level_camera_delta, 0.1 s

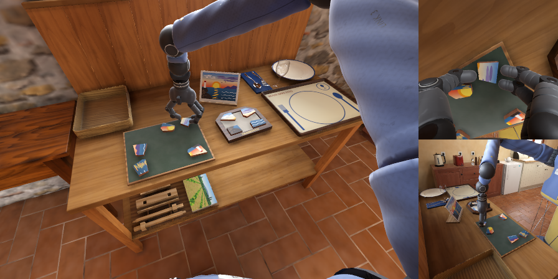R -110 593 651, 0 100 0, 97 0 -23, 43, tips 0 -34 159, 15 32 160, -15 32 160. Camera 627, 0 75 66, 100 0 0

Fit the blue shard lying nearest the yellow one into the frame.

R501509500500500500501t500499500i500500500m500500500
